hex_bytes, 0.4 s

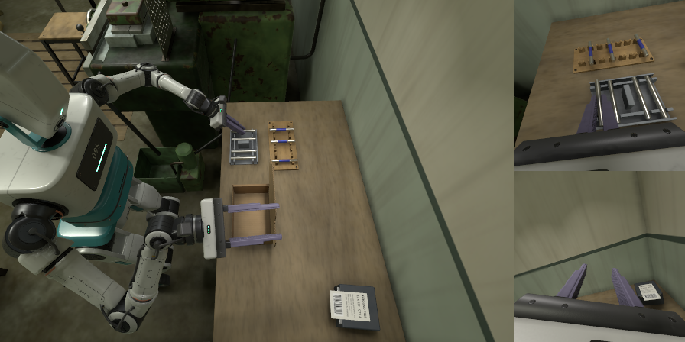R 42 587 207, 99 7 12, 8 45 -89, 60. L -68 924 756, 65 76 2, 3 0 -100, 11. Base. Camera 965, 0 86 51, 100 0 0

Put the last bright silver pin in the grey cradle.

80080080080080080088D78980088B800800800EF3800800800
